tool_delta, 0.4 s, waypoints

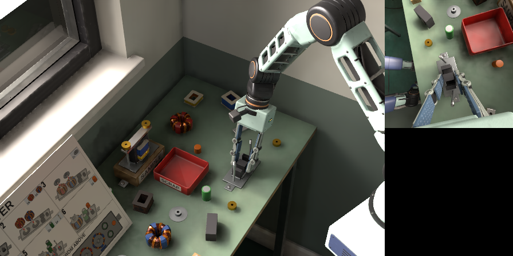R 108 1319 1127, -18 94 -28, -84 0 54, 36. Camera 2120, -2 72 69, 100 3 0

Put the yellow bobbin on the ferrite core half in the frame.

R515511431504494488500
